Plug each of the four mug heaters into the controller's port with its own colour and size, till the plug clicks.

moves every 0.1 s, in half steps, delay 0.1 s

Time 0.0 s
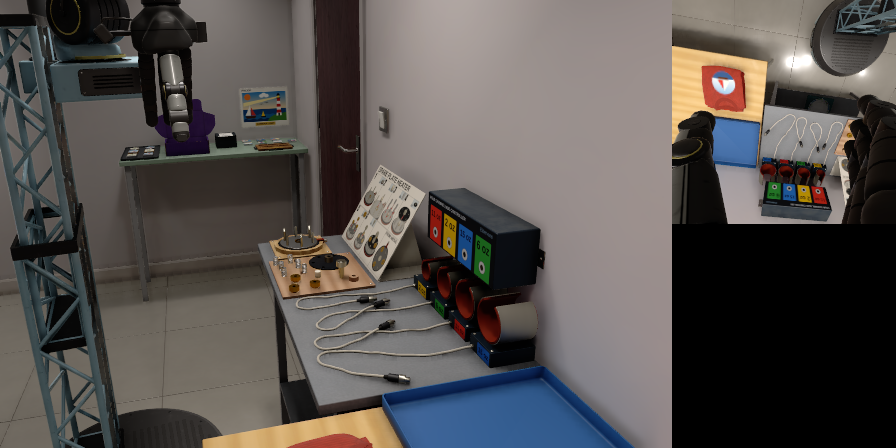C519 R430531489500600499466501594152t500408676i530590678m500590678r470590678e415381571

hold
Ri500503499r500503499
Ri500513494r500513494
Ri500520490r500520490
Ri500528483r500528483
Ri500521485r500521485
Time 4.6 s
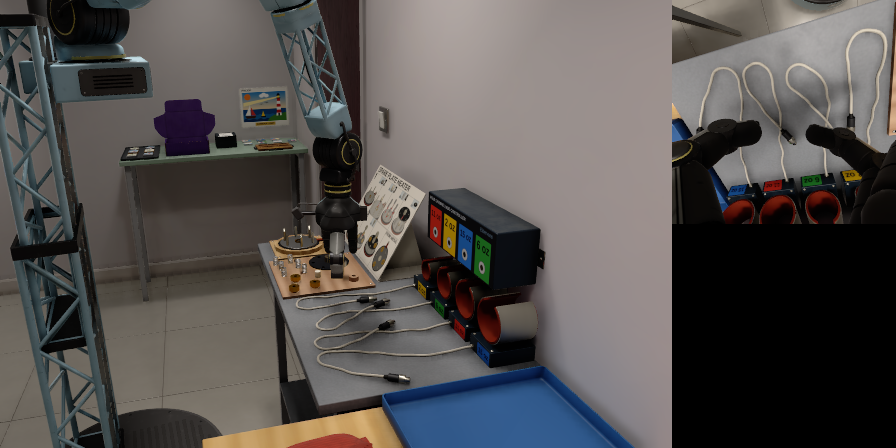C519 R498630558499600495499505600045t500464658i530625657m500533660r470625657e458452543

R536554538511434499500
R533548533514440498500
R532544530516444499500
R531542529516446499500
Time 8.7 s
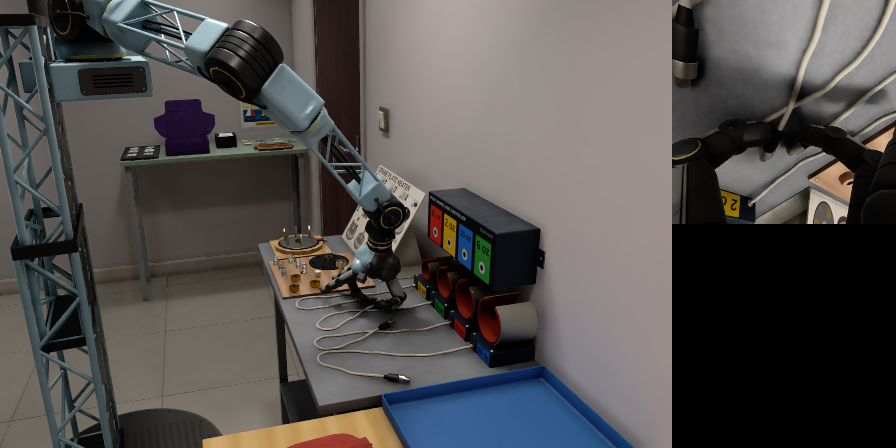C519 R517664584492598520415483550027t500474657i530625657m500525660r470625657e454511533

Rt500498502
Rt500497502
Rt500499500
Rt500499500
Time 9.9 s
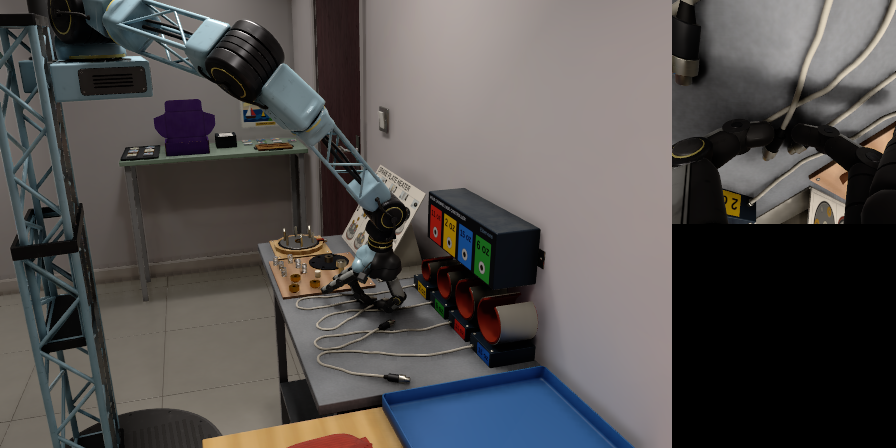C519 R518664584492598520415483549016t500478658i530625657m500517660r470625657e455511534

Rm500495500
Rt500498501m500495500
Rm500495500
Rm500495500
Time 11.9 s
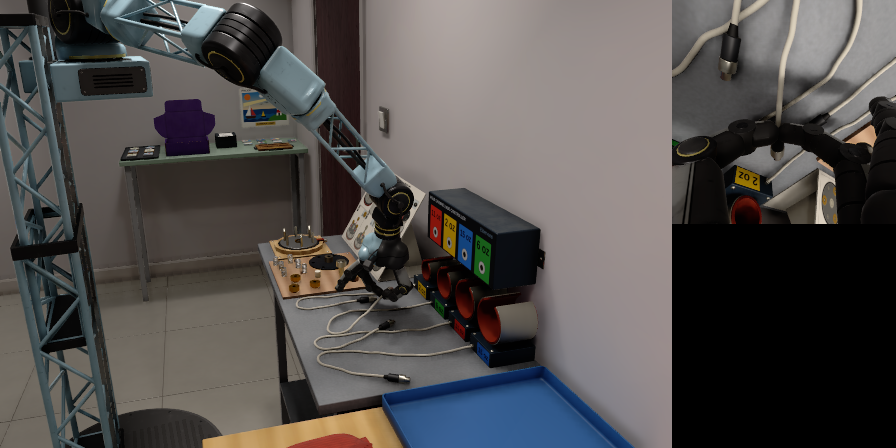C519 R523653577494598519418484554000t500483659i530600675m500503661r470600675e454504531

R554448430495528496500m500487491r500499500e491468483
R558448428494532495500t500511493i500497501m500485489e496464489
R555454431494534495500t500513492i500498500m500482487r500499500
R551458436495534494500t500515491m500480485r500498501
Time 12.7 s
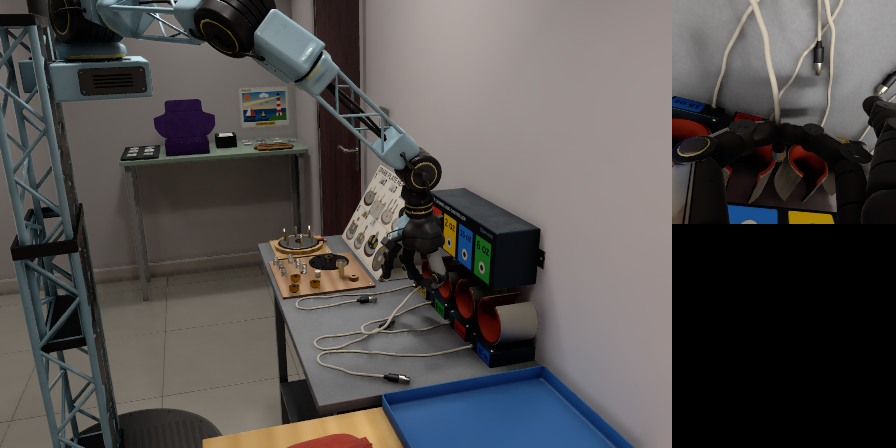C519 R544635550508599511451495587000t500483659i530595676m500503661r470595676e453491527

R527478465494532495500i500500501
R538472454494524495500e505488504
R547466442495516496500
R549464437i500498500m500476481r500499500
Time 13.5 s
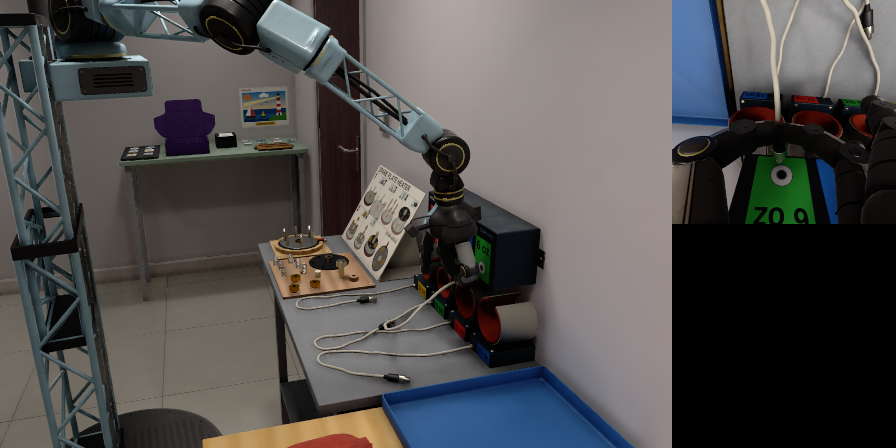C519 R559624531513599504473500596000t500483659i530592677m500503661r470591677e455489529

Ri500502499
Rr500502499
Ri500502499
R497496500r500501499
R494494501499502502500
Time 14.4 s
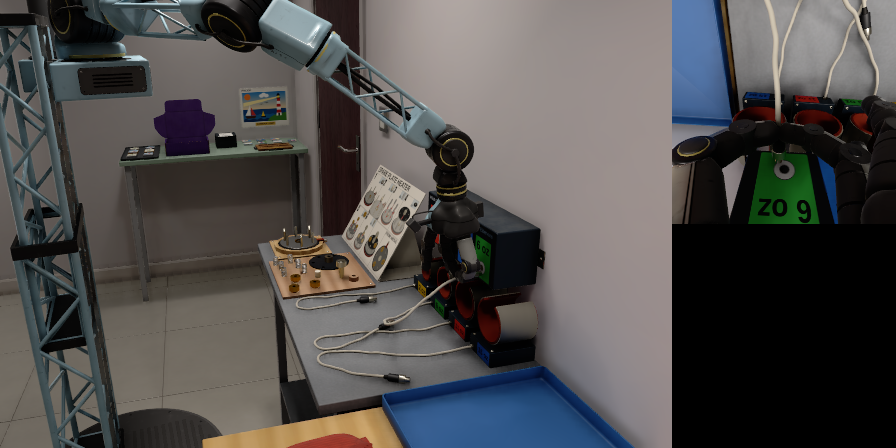C519 R559622531511599503473500596000t500483659i530594676m500503661r470594676e456488531

R499490504497502508500
R500490507498502506500
R498488506498500506500
R498490503499500504500
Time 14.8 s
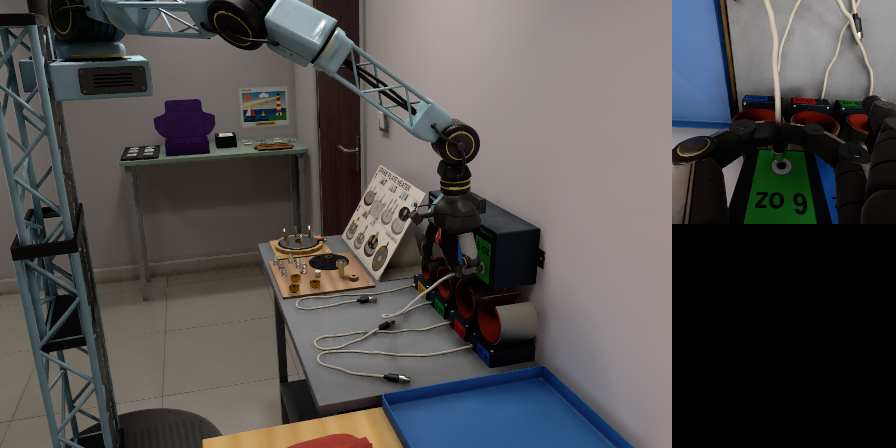C519 R559619532506600502475500597000t500483659i530594676m500503661r470594676e458487533

R505494504
R509498504
R510500503
R510500503
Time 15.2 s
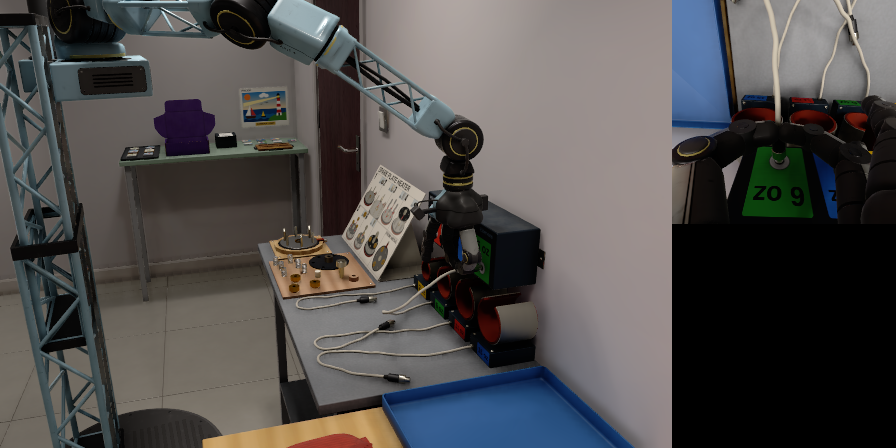C519 R559618533504600501475500597000t500483659i530594676m500503661r470594676e459487535

R509500504
R512498504t500511493i500501500m500485489
R515498504t500512492m500482487
R516498505t500514491m500480485
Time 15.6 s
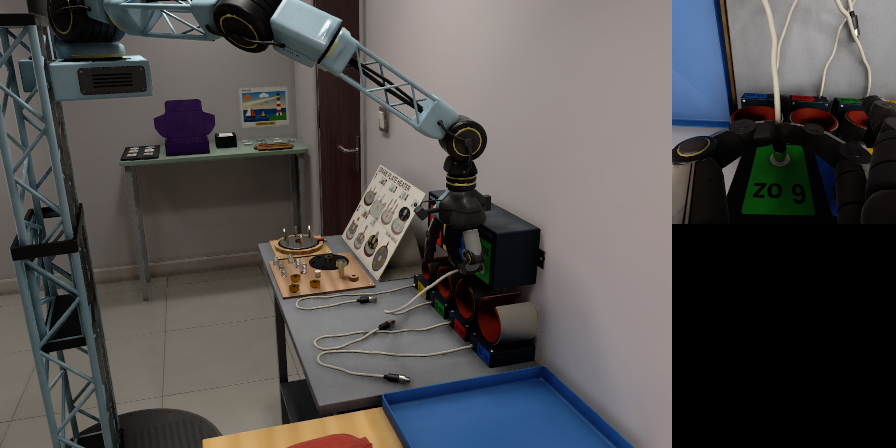C519 R561618533504600501475500597000t500483659i530594676m500503661r470594676e460489536

R518498506t500516490m500478483
R520498507t500517489m500475481
R521498509t500518488m500474479
R526500512
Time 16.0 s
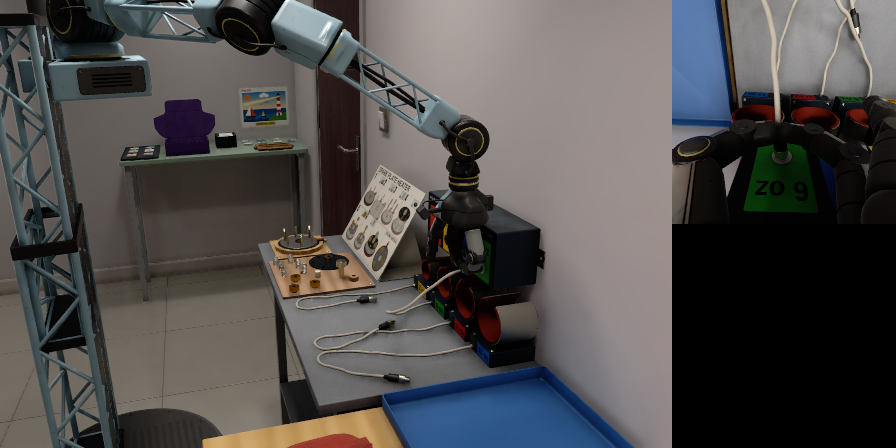C519 R562618533504600501475500597000t500483659i530595676m500503661r470594676e460490538

R530500513
R502500501500500500500 B500500500
hold
hold
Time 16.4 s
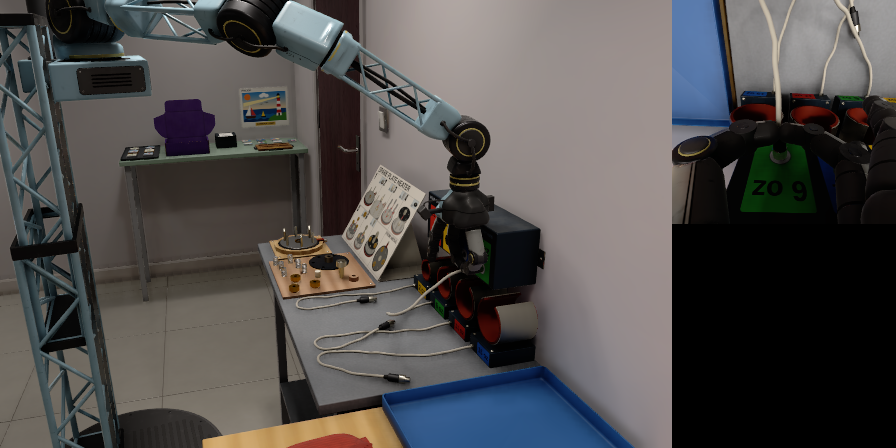C519 R562618534504600501476500597000t500484659i530595676m500504661r470594677e461490538

hold
R503496500
hold
R500500500 B500500500
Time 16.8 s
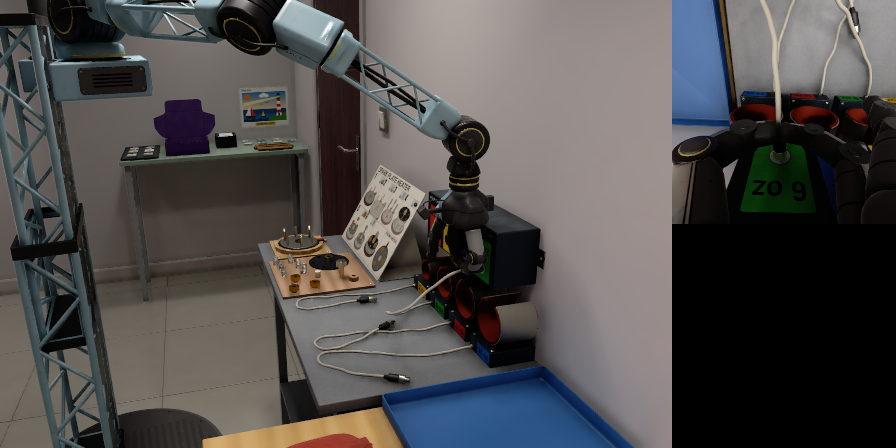C519 R562618534503600501475500597000t500484659i530595676m500504661r470594677e461490538

hold
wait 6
Rt500518488
R500498500t500515490i500503498m500478482r500504498
R500496500t500505496i500515492m500495492r500516491
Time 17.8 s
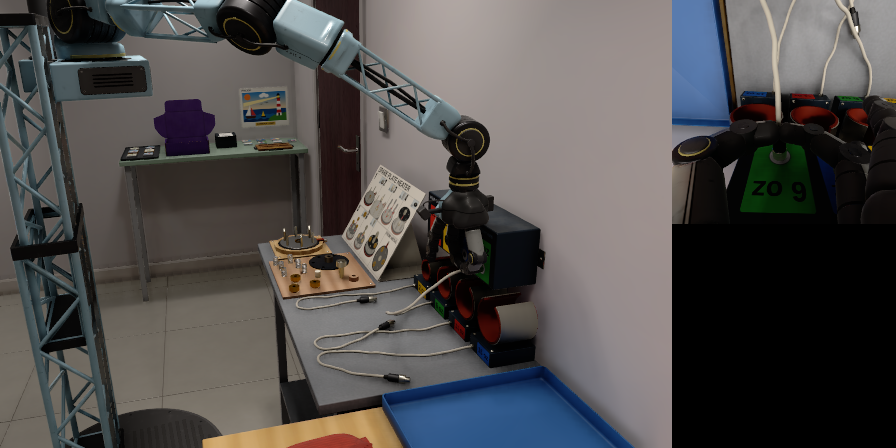C519 R562619534504600501475500597000t500484659i530595676m500504661r470594677e461490538

Rt500495498i500522487m500513498r500524485
Rt500491499i500521486m500518499r500521487
Ri500515488m500519501r500514490
Ri500510492m500510501r500509493
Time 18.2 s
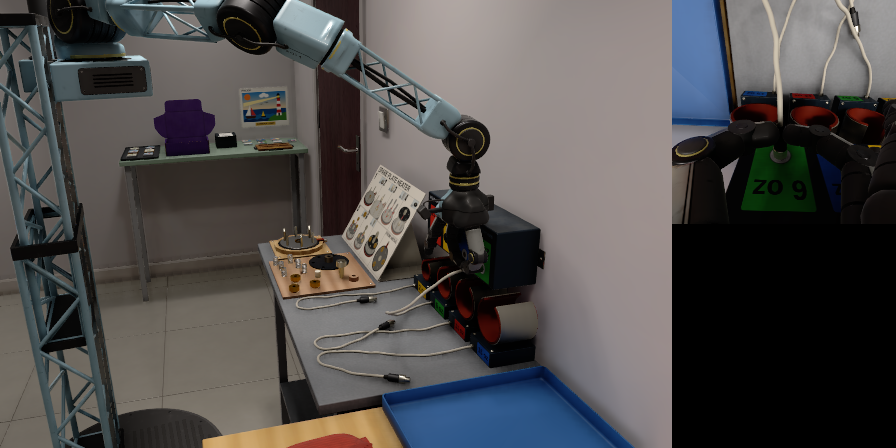C519 R562618534504600501475500597008t500481657i530615665m500513659r470616664e461490538

Rt500498500
hold
hold
hold
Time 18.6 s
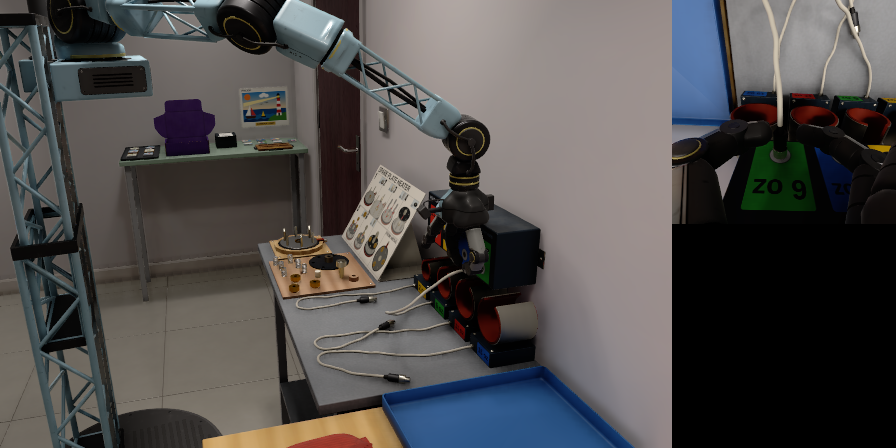C519 R562618534503600501475500597024t500475658i530625657m500523660r470624658e461489538

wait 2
R498500499
R496498499
R491490498t500497500m500503500
R488478496t500496500
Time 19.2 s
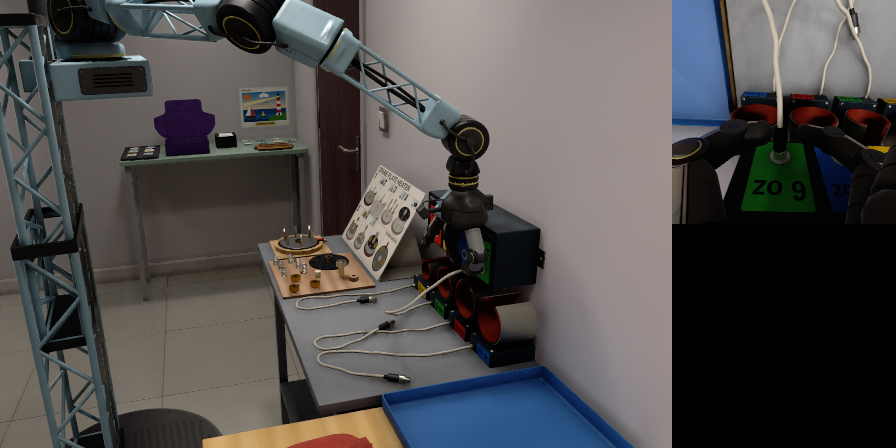C519 R562618534503600501475500597024t500475658i530625657m500523660r470625657e460489538

R482466491
R477460485
R475462461501506498500
R469472428502516497500
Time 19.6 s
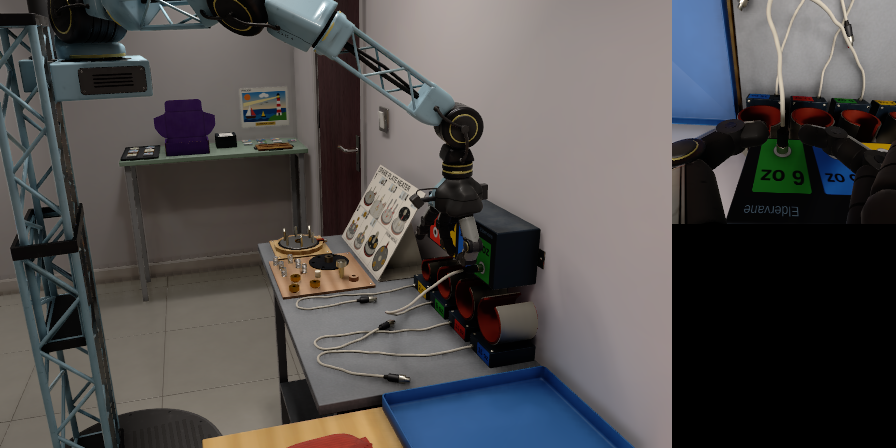C519 R558611531504600501476500597030t500472658i530625657m500525660r470625657e458481533

R470490404504524495500m500501500
R473508394504530495500
R478526395504530495500e464540455
R479540399504528495500e468554460
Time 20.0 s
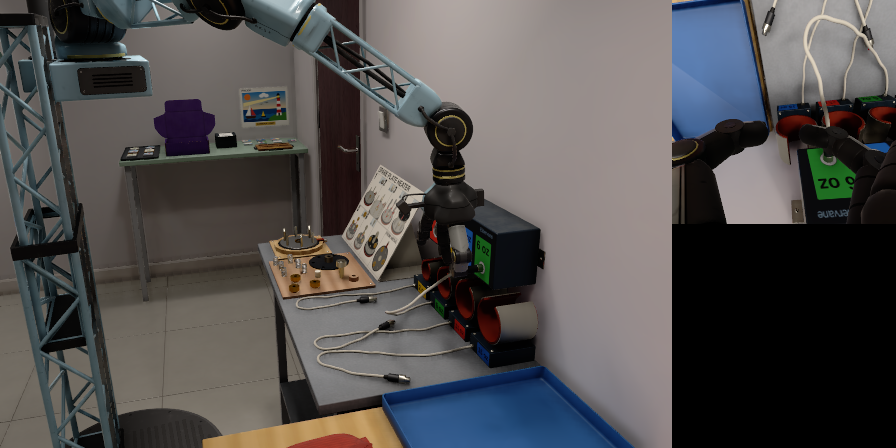C519 R551610511508600502494498600031t500471658i530625657m500526660r470625657e450478524

R478558407504528495500e475564473
R478572417504528495500e481568485
R472584438502528494500e481566485
R463594459502526494500
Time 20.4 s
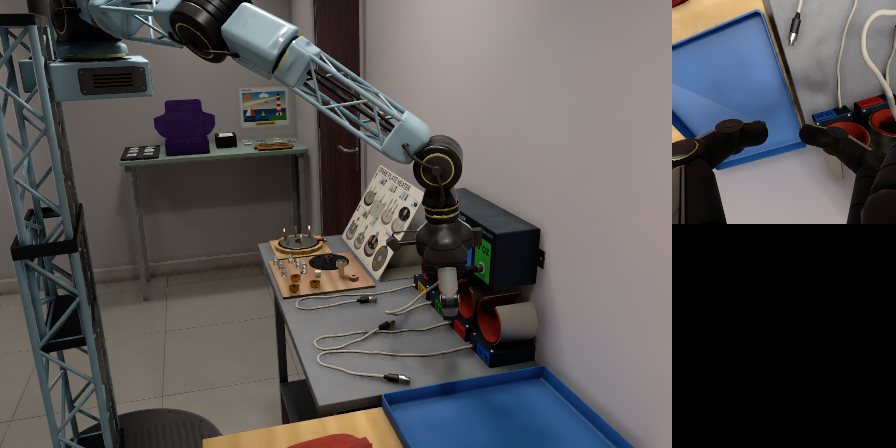C519 R546623492511599503515495599032t500471658i530625657m500526660r470625657e444492518

R453598486501520496500
R444594507500512497500
R438586528500506497500
R432578543
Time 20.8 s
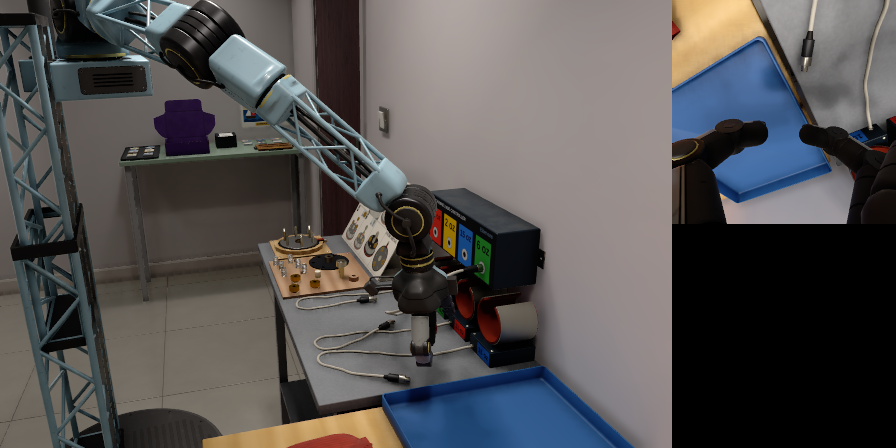C519 R536643489514599503528493596032t500471658i530625657m500526660r470625657e440503515

R429568549
R433558552
R445542546
R461526531e496496495
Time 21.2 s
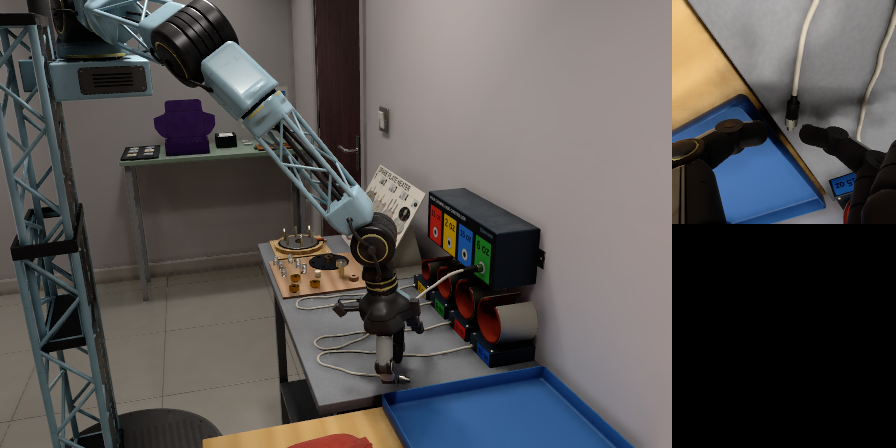C519 R522658500515599503528493596032t500471658i530625657m500526660r470625657e437502512

R478512516
hold
hold
hold
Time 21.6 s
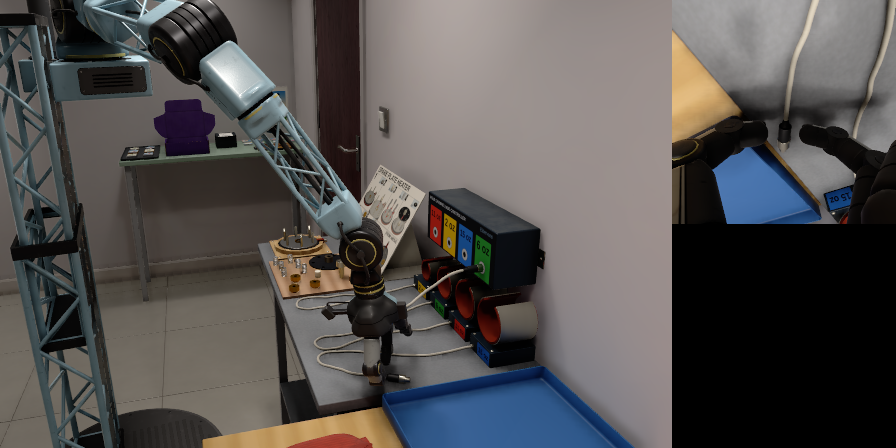C519 R518660503515599503528493596032t500471658i530625657m500526660r470625657e436501512

hold
Rt500501500
R500502503500502500500t500504500m500497500
R502504507t500502499i500499501m500497499r500499500
R502506507500502500500t500506497i500495504m500490496r500497503
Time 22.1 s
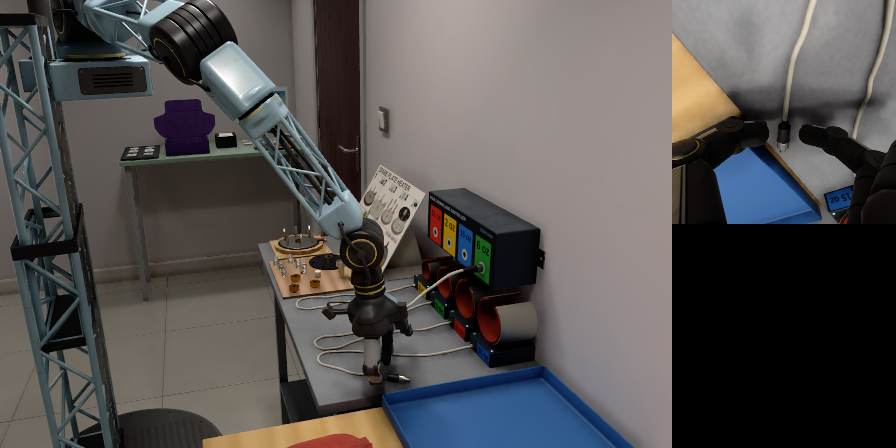C519 R518660503515599503529493596029t500473658i530625657m500525660r470625657e437501512

R501506506t500502500i500500499m500498500r500501499
R500508503500502500500t500502499i500499501m500496499r500499501
R499508502t500506498i500495505m500491497r500496504
R500508500500502500500t500499501i500502499m500501501r500502498
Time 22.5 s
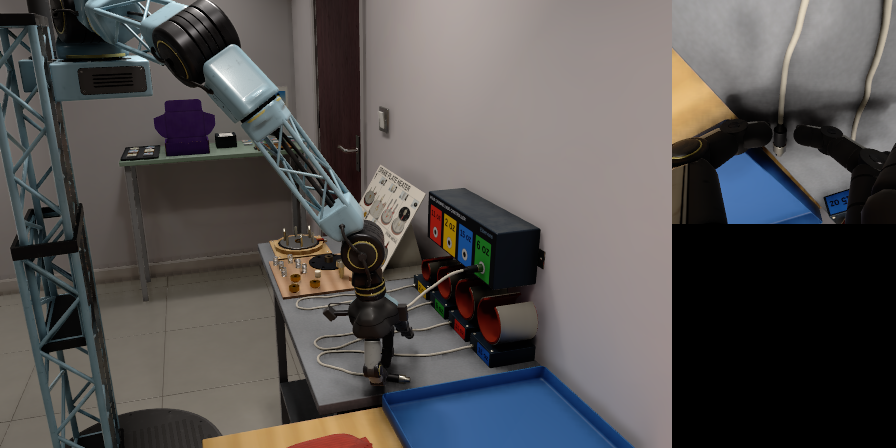C519 R518662504515599503530493595020t500476656i530623658m500520658r470622659e438502513

R500508500m500505503
R500510500t500497502
R502510501t500500501m500501501
R503510500t500504500m500496500
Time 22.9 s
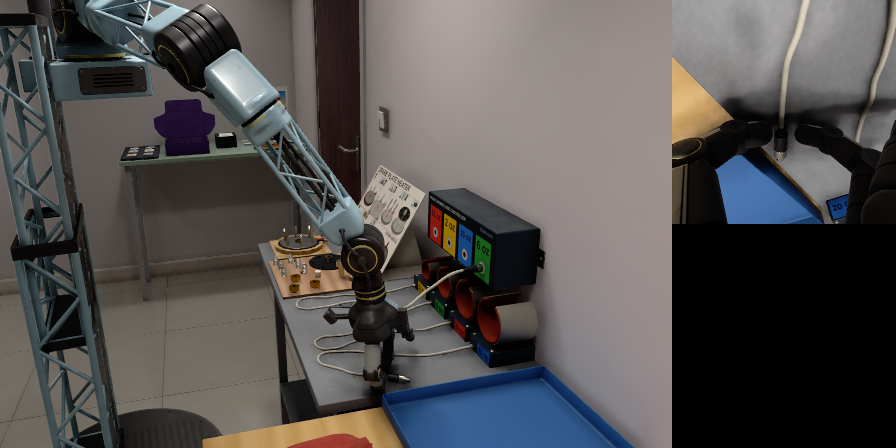C519 R518664504515599503531493595023t500476658i530624658m500522660r470625657e438504513

R503508500t500507500m500495500
R503506500m500495500
R503504500m500495500
Rt500503500m500495500
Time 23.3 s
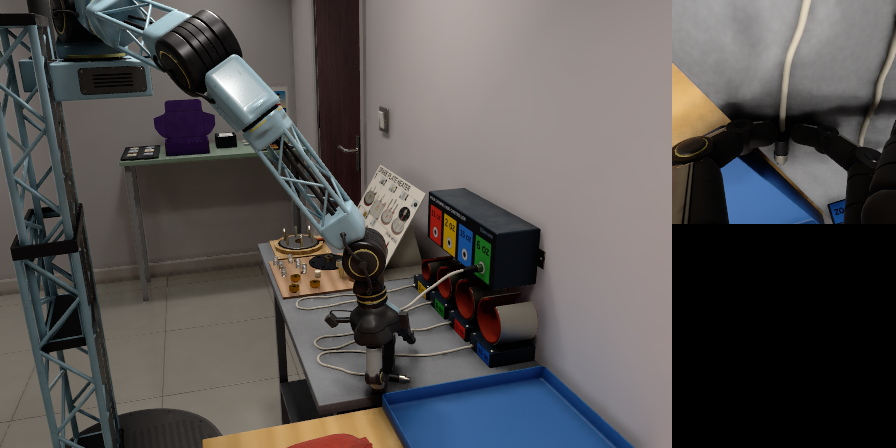C519 R519666504515599503531493595011t500482657i530624658m500516660r470625657e438506514

Rm500495500
R500504500t500503500m500495500
Rt500502499m500495497r500499501
Rt500507496i500497502m500486491r500494505
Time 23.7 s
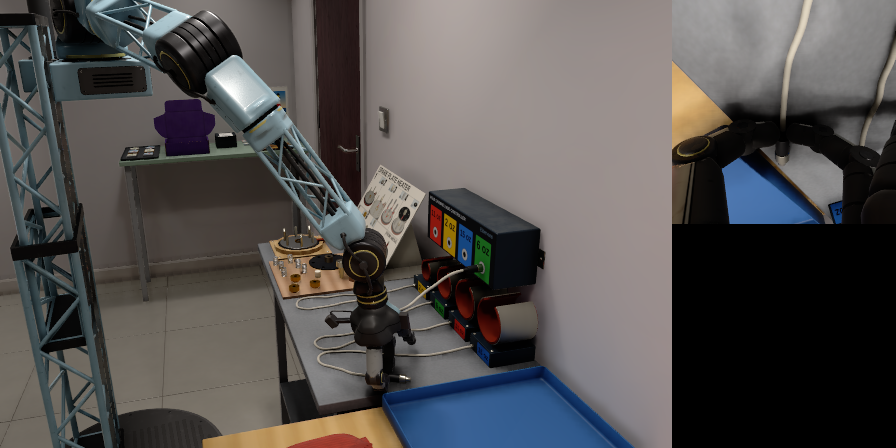C519 R519666504515599502531493595005t500484657i530624658m500512661r470625657e438507514

Rt500513492i500493506m500478484r500493506
R500502503t500515491i500491507m500475483r500493506
Ri500493506m500477485r500492506
Rt500513494i500494504m500481489r500492506
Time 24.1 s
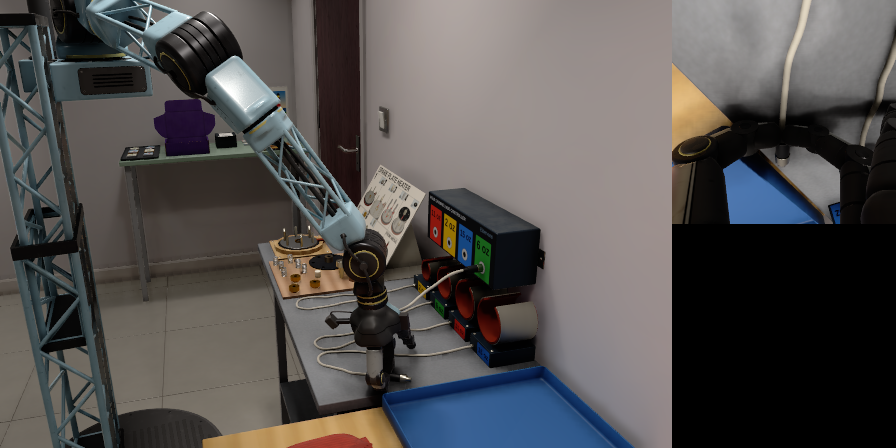C519 R519666504515599503530493595000t500487655i530615665m500506656r470618663e438507514

Rt500509496i500494504m500486492r500492506
Rt500512494i500493505m500482489r500492505
R498500499499500502500t500514492i500492505m500479486r500492505
Ri500493505m500478485r500494504
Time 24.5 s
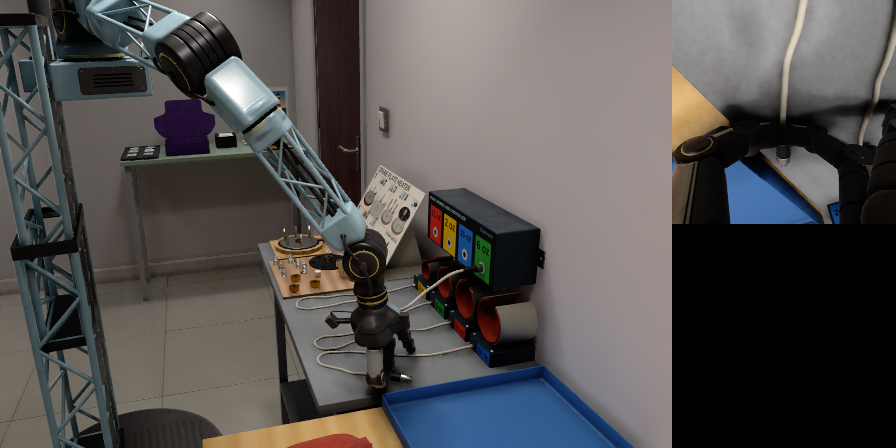C519 R519666504515599503531492595000t500488656i530613666m500506657r470608670e438507514

Rt500514492i500494504r500493504
Ri500494504r500495503
R500494497i500496503r500497502
R498480496i500495503r500496502
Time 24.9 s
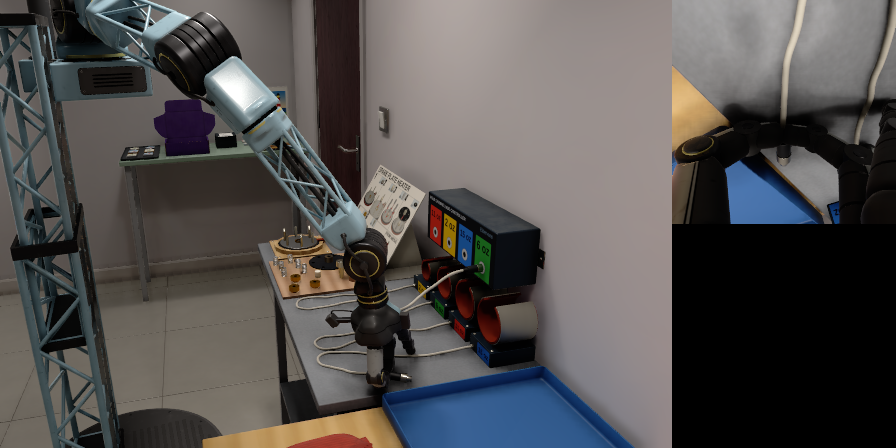C519 R519666505515599504531492595000t500488656i530611668m500506658r470605672e437507514

R492464494m500478486r500497501
R483452492498498499500t500511494i500497502m500483489r500497501
R467440484498488499500t500508496i500494504m500487493r500495503
R449432478497476500500t500506497i500495503m500490495r500494503
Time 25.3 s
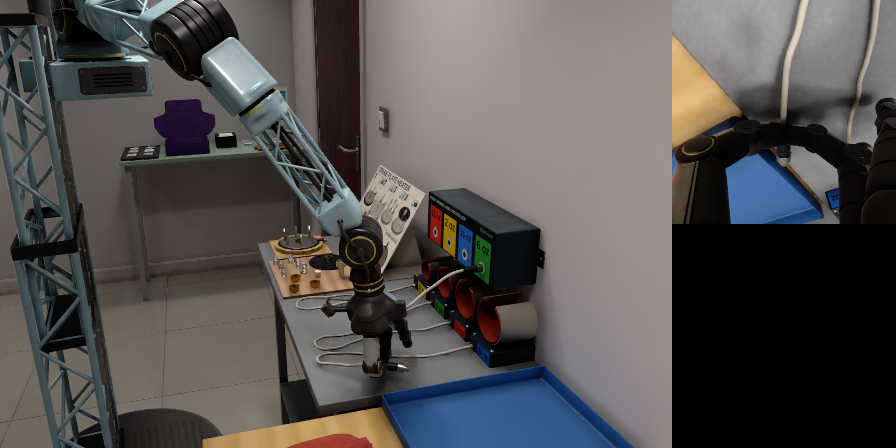C519 R516658503515599502529493595000t500488657i530606671m500506658r470600674e437499512

R443424482497468500500t500508496i500500499m500487493r500496502
R449420494497466500500t500510494i500504497m500484490r500500499e452420463
R469416514497464500500t500512493i500500499m500482488r500500499e463420476
R487416533497464500500t500514492i500495502m500480486r500499500e482422494
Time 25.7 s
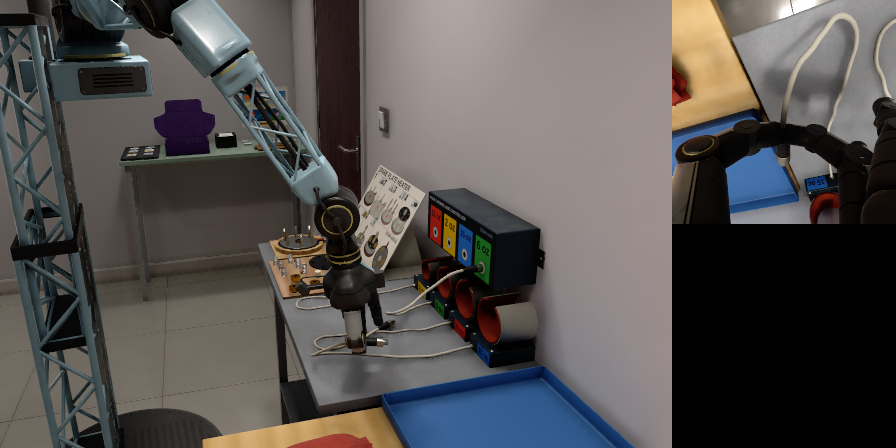C519 R505641500515599503507496600000t500488657i530605672m500506659r470596676e429481505

R514424554497466500500t500515491i500494503m500477484e504434511
R536436568497470500500t500516490i500494503m500476483e520450523
R554450574496476502500i500494503e536470532
R561460575497480500500t500515491m500477484e540480536
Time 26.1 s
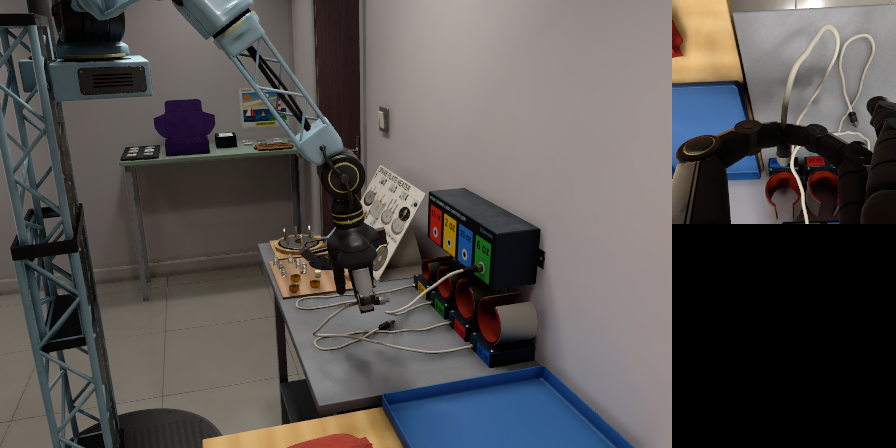C519 R510626512514599503483499599000t500489657i530598675m500506659r470595676e429467506

R567470577500486500500t500513492i500497501m500479486r500499500e546496538
R570480574500490500500t500510494i500496501m500483490r500497501e548502542
R574486574t500507496i500496501m500488493r500496501e552512545
R577492574500498500500i500499500r500499501e552518547
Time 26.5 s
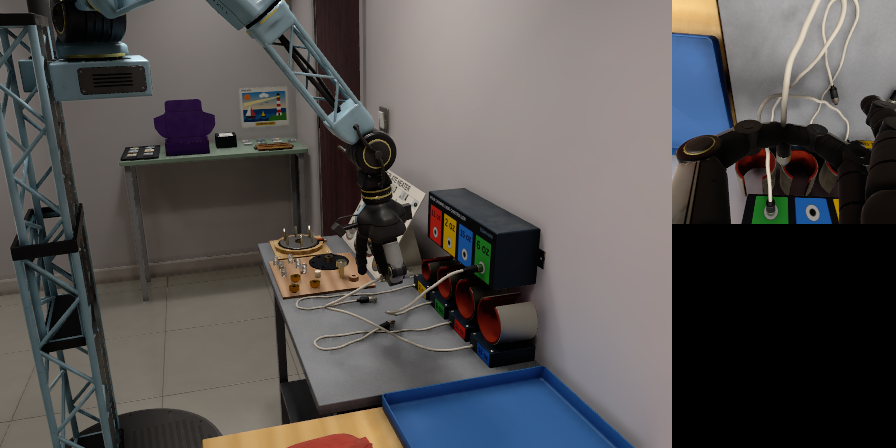C519 R524620528514599504473500596000t500489657i530592677m500506659r470593677e439464515

R576498571i500502500m500488493r500501500e552524550
R578500570i500503499e551528552
R574504564r500501499e548534549
R568506560r500501499
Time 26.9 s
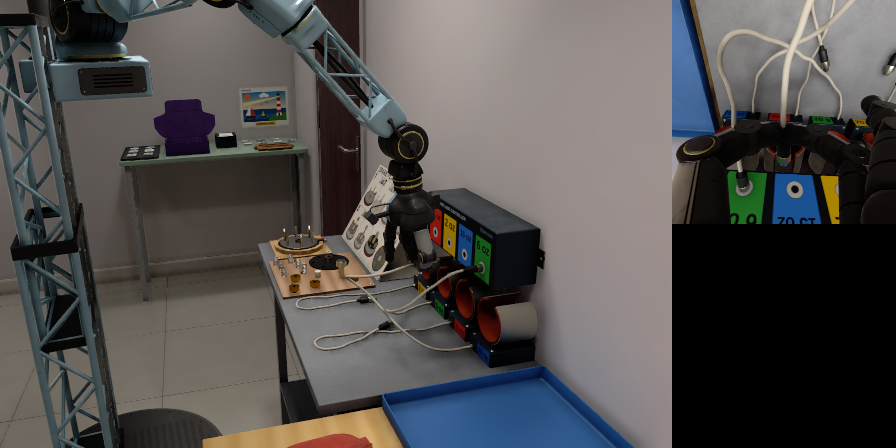C519 R541620543514599504473500596000t500488658i530594677m500507660r470593677e450469525

R553506543
R532504527r500501500
R516502512
hold
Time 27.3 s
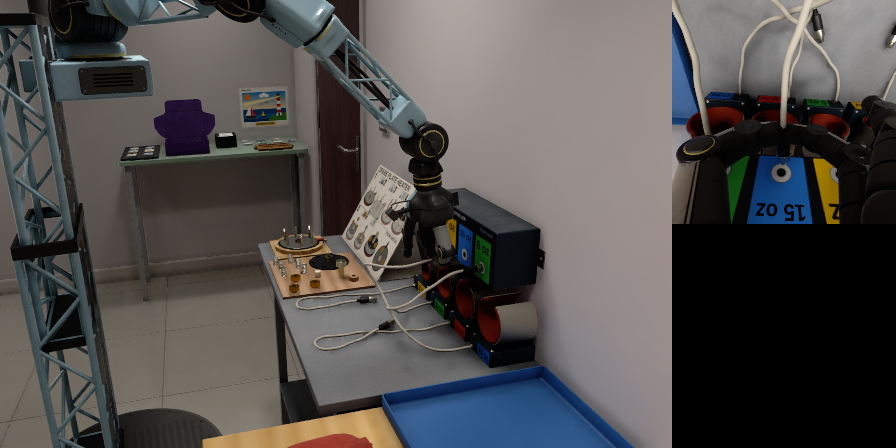C519 R551621551514599504473500596000t500488658i530594676m500507660r470594676e457475533

hold
hold
hold
hold
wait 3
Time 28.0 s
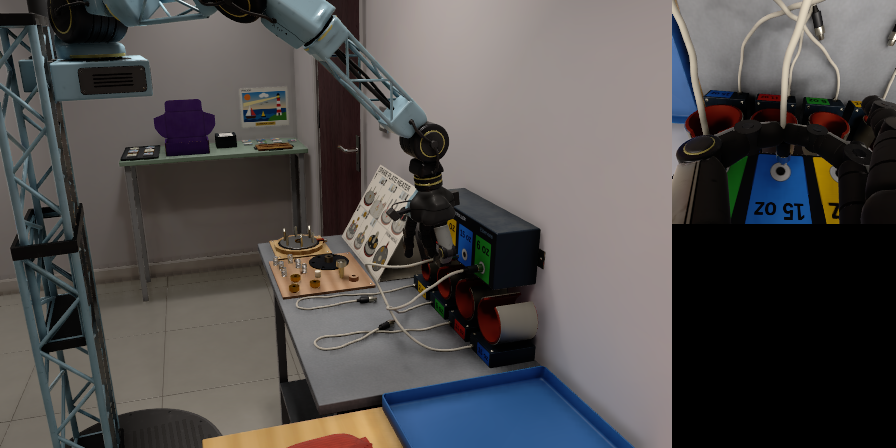C519 R552621551514599504473500596000t500488658i530594676m500507660r470594677e457475534

hold
hold
hold
hold
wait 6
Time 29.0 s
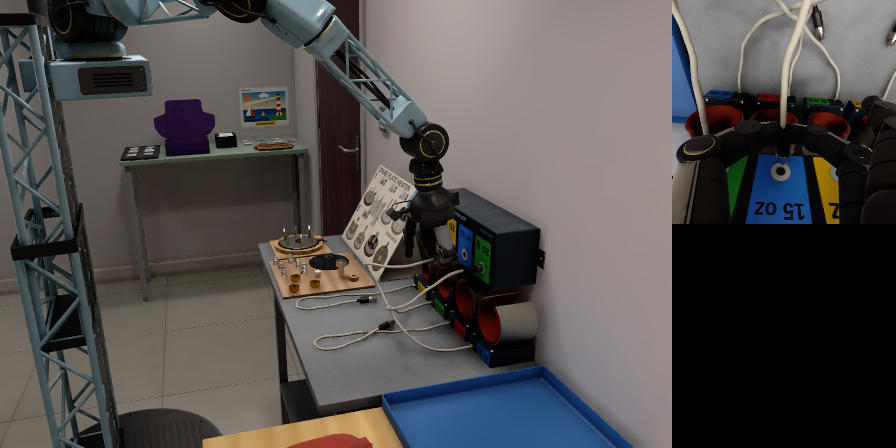C519 R552621551514599504473500596000t500488658i530594676m500507660r470594677e457475534

hold
hold
hold
hold
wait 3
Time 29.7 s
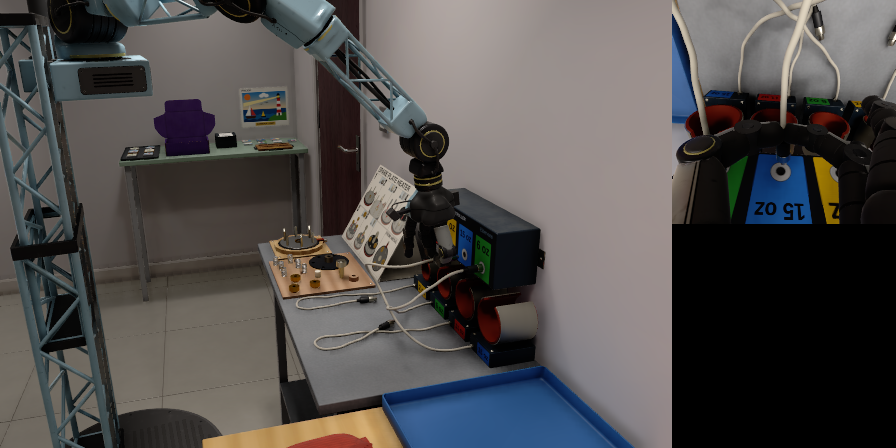C519 R552621551514599504473500596000t500488658i530594676m500507660r470594677e457475534

hold
hold
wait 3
R500498500
R503496500
